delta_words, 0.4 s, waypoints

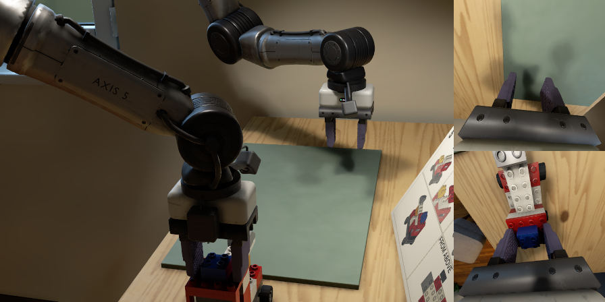R -37 424 669, 0 100 0, 96 0 -28, 48. L 200 455 1128, 0 100 0, -95 0 30, 45. Base. Camera 537, -2 38 92, 100 6 0

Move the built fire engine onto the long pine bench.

R up 52 tipaway 0 L right 0
